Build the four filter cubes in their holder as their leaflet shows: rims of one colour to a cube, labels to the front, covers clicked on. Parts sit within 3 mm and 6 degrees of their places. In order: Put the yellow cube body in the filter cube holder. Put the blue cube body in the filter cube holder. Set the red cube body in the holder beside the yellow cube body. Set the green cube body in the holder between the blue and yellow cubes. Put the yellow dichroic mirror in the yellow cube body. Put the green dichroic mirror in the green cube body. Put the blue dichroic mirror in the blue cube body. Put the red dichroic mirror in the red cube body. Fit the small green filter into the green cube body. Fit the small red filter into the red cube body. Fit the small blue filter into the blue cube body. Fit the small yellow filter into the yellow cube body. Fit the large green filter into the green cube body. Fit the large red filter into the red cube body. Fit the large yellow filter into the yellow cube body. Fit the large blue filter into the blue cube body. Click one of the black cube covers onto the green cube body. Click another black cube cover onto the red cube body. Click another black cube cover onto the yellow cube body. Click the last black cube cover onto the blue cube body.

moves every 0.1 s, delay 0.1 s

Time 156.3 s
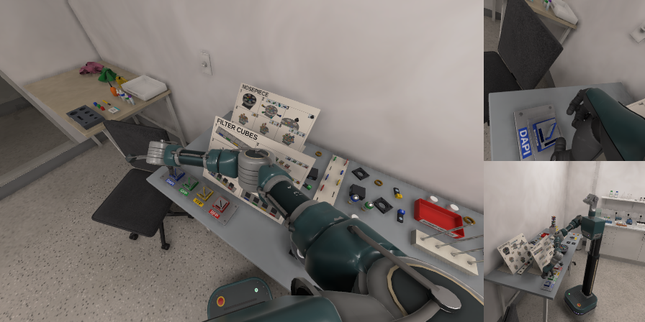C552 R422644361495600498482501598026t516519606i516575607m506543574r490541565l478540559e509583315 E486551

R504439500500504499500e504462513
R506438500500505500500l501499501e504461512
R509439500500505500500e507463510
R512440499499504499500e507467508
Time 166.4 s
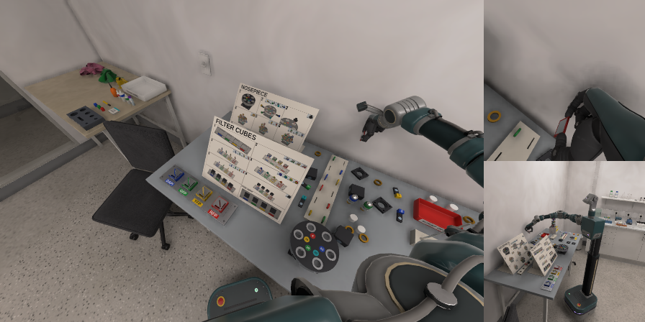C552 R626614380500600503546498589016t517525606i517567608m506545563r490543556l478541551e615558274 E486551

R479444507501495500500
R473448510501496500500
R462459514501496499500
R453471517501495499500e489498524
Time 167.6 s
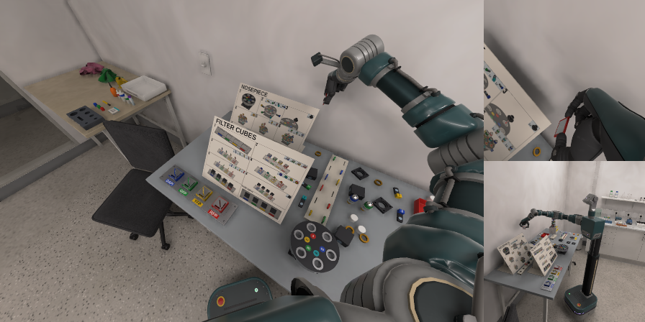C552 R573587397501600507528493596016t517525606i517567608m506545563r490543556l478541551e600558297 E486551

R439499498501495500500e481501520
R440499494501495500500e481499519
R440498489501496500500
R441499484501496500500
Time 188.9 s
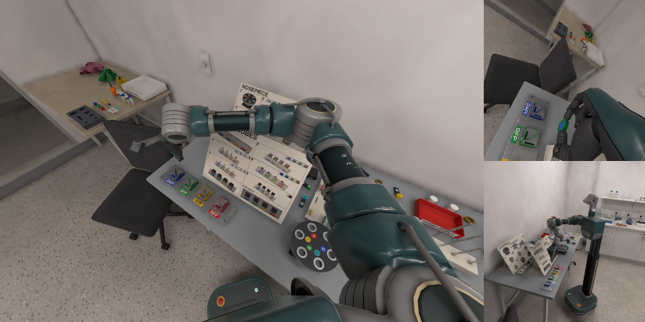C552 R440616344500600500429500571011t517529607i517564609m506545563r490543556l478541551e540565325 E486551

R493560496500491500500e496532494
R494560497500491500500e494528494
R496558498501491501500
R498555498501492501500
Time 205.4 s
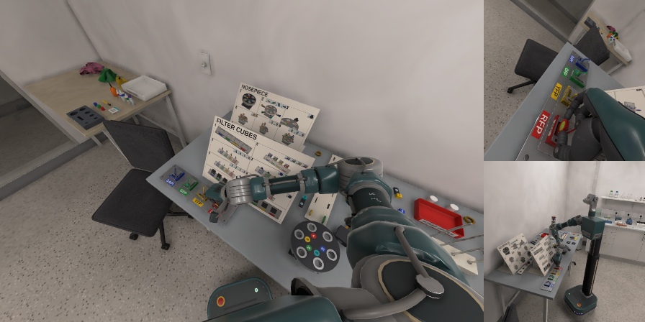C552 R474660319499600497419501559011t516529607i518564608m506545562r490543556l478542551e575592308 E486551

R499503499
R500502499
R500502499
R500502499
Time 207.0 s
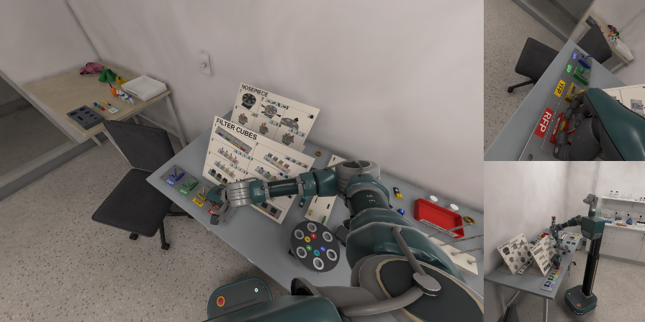C552 R474663319499600497419501558011t516529607i518564608m506545562r490543556l478542551e574593307 E486551

Rt500502499i501496498
Rt500500501i500499500
Rt500499500i500501500
Rt500498500i500502500
Rt500497500i500503500
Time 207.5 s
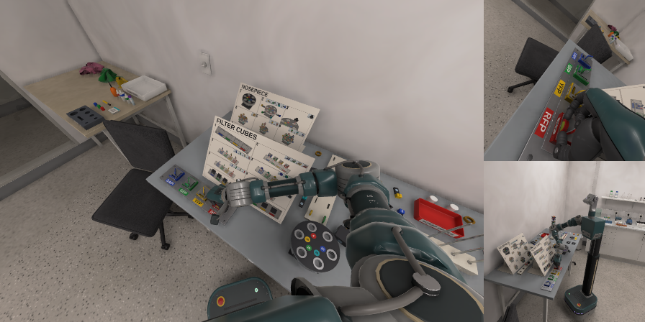C552 R474663319499600497419501559012t516528607i518564608m506545562r490543556l478542551e574593307 E486551

Rt499497500i499504500
Rt500495500i499508500m500499504r500498504l501498503
Ri499508500m500498507l500499503
Rt501498500m500499508r500498507l500499503
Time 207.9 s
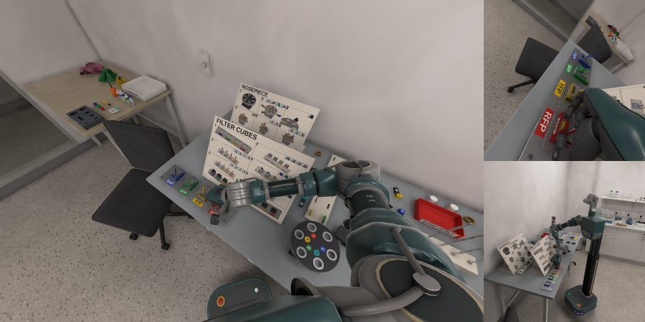C552 R474663319499600497419501558020t516522607i517571608m506544566r490541559l478541553e574593307 E486551

Ri499503500m500500506r500500504l501497504
R499495499t500501499m500500505r500500504l501498504
R499486499i500498500
R499472499501502500500r500500502l501500502
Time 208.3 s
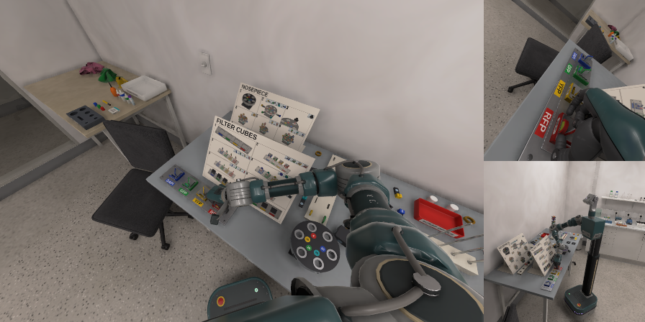C552 R474661319499600497419501558021t516523606i516574608m506543574r490541564l479539557e575593307 E486551

R500460499501505500500r500500502e505483506
R500449499500507500500i500499500l500500502e504479508
R500443500500509500500i500499500r500499501e503477510
R501440500500510500500e501475511
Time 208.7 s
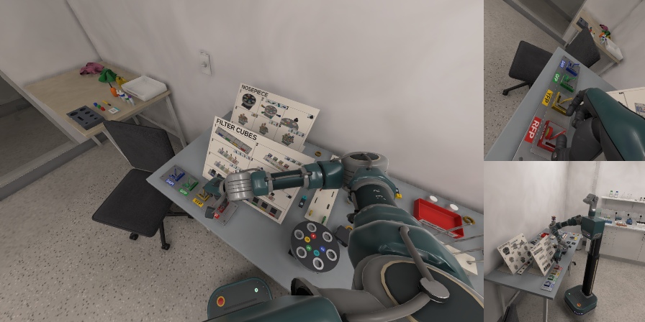C552 R474643319498600497424500565020t516523606i517572608m506543574r490541566l479539559e576586310 E486551

R502439501500510500500
R504438502500510500500
R506439503500510499500
R508440504500510499500
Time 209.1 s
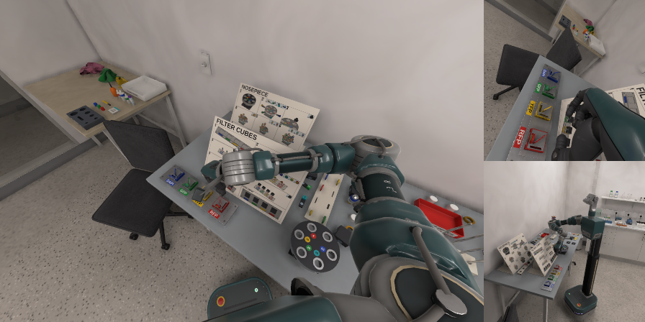C552 R476619320497600498434500575019t516523606i517571608m506543574r490540566l478539560e576575314 E486551

R510440506500510499500e502468507
R515442509500510500500e508464503
R521444512500510500500e514467498
R530454517500509499500e524475490
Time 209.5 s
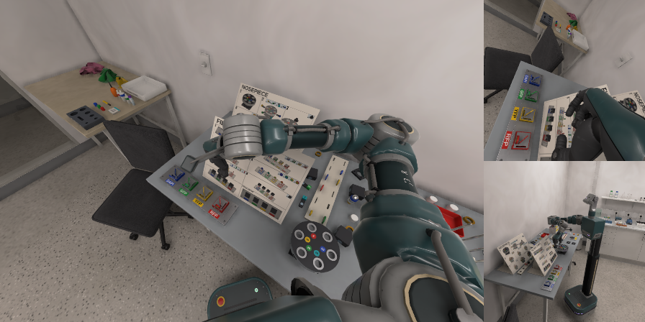C552 R484593325497600499447499585019t516523606i517571608m506543574r490540566l478539560e578562315 E486551

R538467523499509499500e531482482
R545482527500510499500
R550492529500510500500
R552498528500510500500
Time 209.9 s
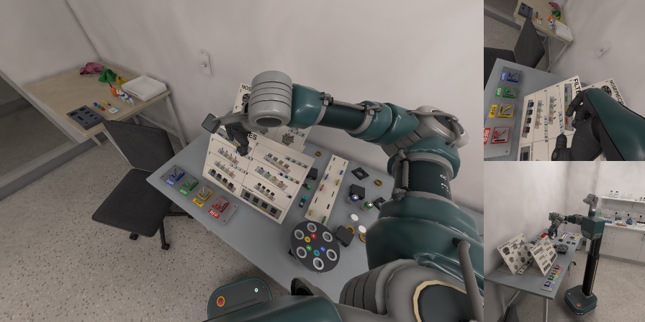C552 R500587335498600499457500590019t516523606i517571608m506543574r490540566l478539560e592557307 E486551

R553500527500510500500
R554500525500510499500
R554500524501510499500
R555500522501510499500
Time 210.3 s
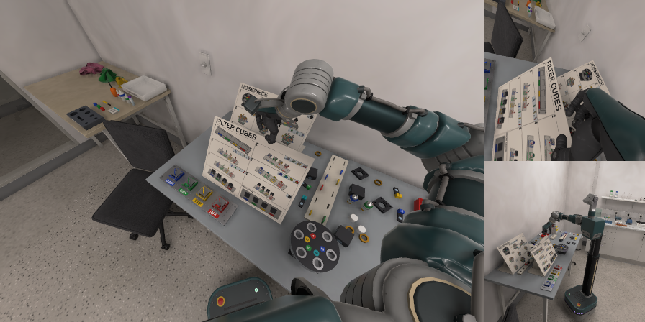C552 R521587346498600499470500595019t516523606i517571608m506543574r490540566l478539560e604557293 E486551

R556500520500510499500
R557499518500510499500
R557499517500510499500
R557500515501510500500
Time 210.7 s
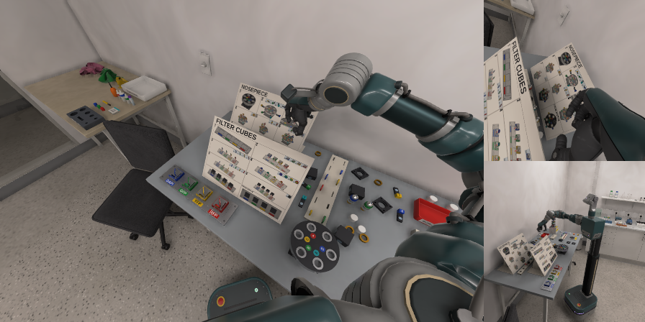C552 R544587354498600499483501599019t516523606i517571608m506543574r490540566l478539560e612556280 E486551

R558499514501510500500
R558500511500510499500
R559499510500510499500
R559500508500510499500
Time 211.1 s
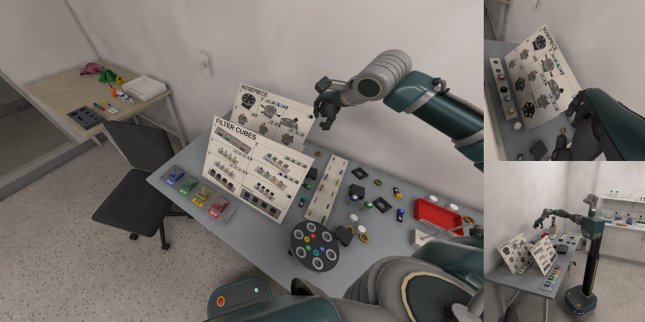C552 R567587359498600499497501600019t516523606i517571608m506543574r490540566l478539560e617554270 E486551

R559499506501510499500
R559499504501510499500
R559500503500510499500
R557507502500510500500
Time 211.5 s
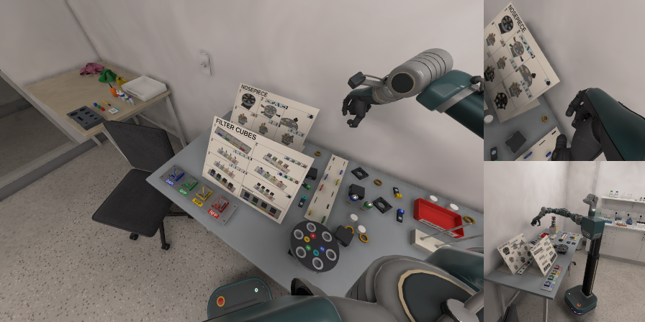C551 R591587362499600500511500599019t516523606i517571608m506543574r490540566l478539560e619552262 E486551

R553519501500510500500e504499487
R544533500501510499500e503500490
R534545500501510499500e502502496
R524552500500510499500
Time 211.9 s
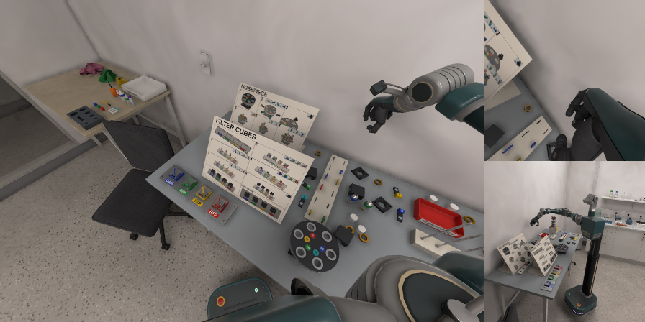C551 R610599363499600500525500597019t516523606i517571608m506543574r490540566l478539560e620551258 E486551

R517557499500510499500
R512558499500510499500
R509559498501510499500
R507559499501510499500
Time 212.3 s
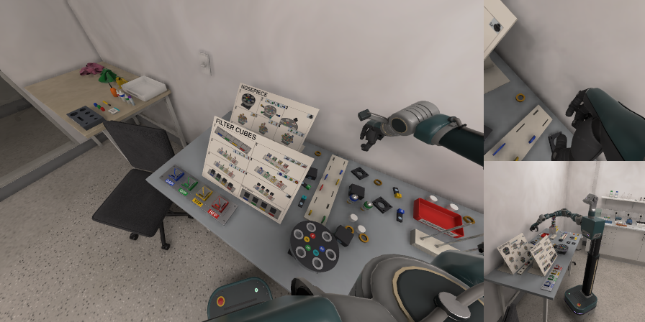C552 R616622363499600500538500593019t516523606i517571608m506543574r490540566l478539560e619553261 E486551

R504560498501510499500
R502559499500510499500
R501557498500509500500
R500551499500508500500
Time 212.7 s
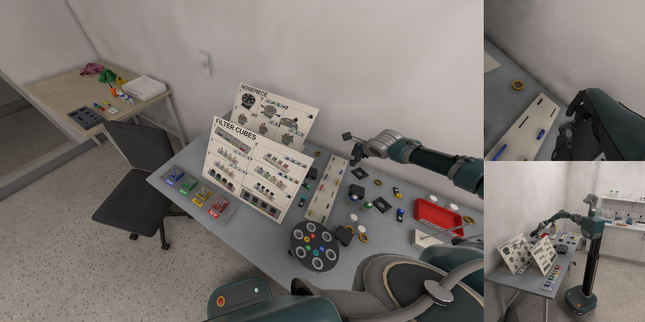C552 R618646363500600500550500587019t516523606i517571608m506543574r490540566l478539560e617558269 E486551

R500541498501507499500
R499527498501505499500
R499512498
hold
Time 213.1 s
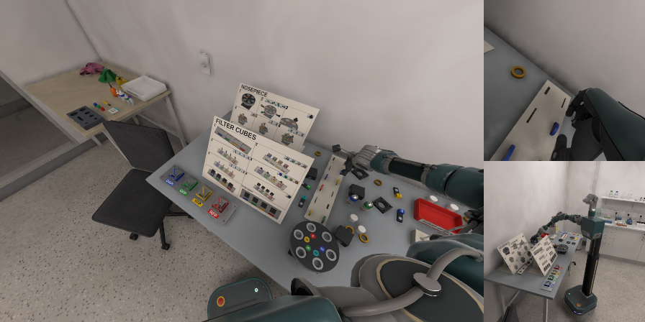C552 R618658363500600500556500583019t516523606i517571608m506543574r490540566l478539560e614563274 E486551

hold
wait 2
R500506500500500501500
R501512501
R501516501500499501500
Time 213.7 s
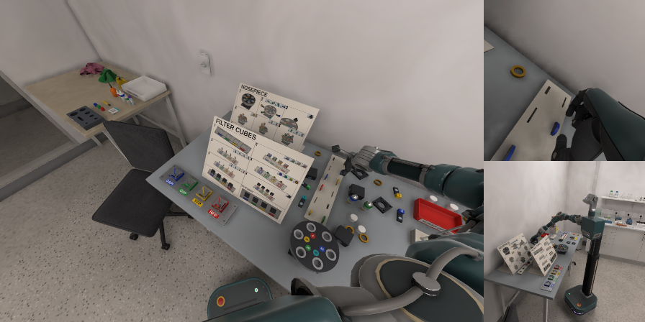C552 R619660363499600500556500583019t516523606i517571608m506543574r490540566l478539560e614565275 E486551

R500515500
R499512499e495505509
R499509498
R498504499
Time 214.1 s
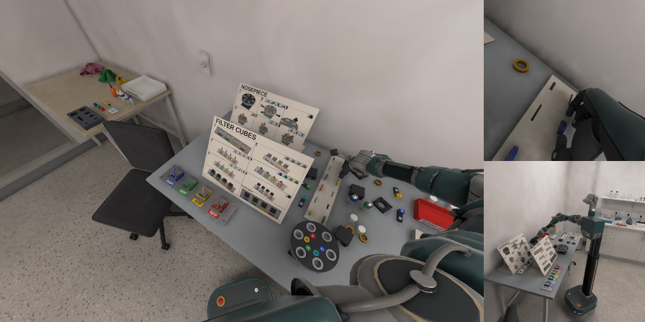C552 R619666364499600500555501583019t516523606i517571608m506543574r490540566l478539560e612567278 E486551

hold
hold
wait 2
Rt501502500i501497500
Rt501504500i501495500
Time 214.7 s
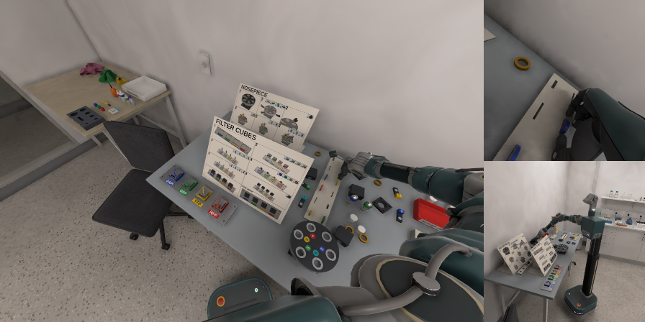C552 R619667364499600500555500583019t516523606i517570608m506543574r490540566l478539560e612567278 E486551

Rt501504500i501495500
Rt500503500i500495500
Rt500502500i500495500
Rt500502500i500495500
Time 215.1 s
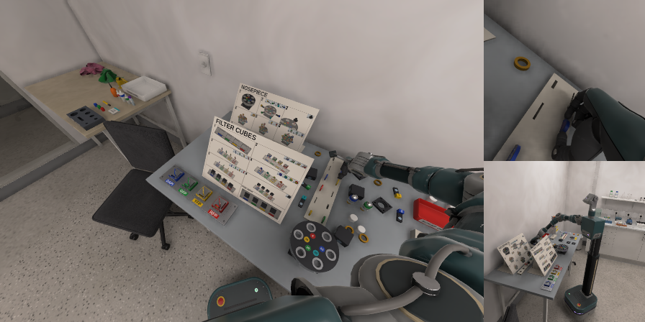C552 R619667364499600500555500583012t517528606i518564608m506543574r490540566l478539560e612567278 E486551

Ri500497500
Rt500501499i500498499r500500499
Rt501503498i501496497m500500497r500500497l501501498
Rt500505498i501494497
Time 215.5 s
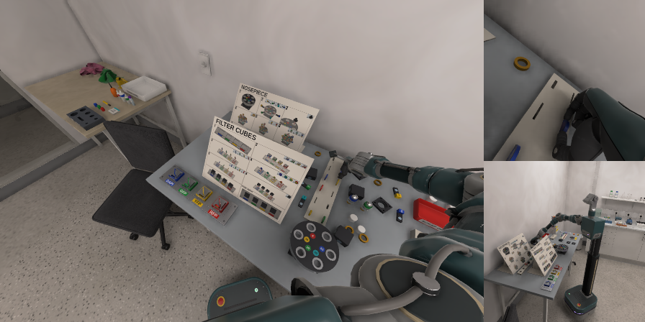C552 R619667364499600500555500583011t517528606i518563608m506543574r490540566l478539560e612567278 E486551

Ri501494497m500500497r500500497l501500497
Rt500506498i501492497m500500497r500500497l501500497
Rt500506497m500500497r500500497
Rm500500497r500500497l500500498
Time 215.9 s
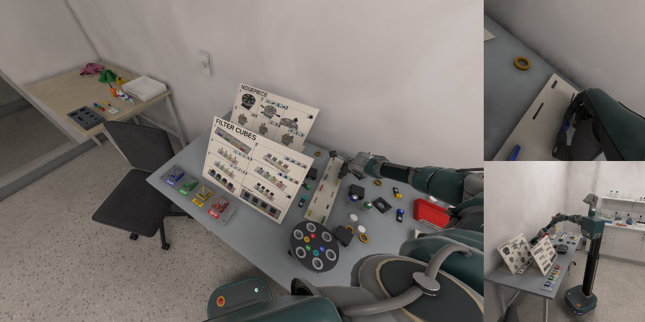C552 R619667364499600500555500583010t518528607i518563608m506543569r490540562l479539556e612567278 E486551

Rm500500497r500500497l500500498
hold
R499494498m500500497r500501498l500501498
R499486498
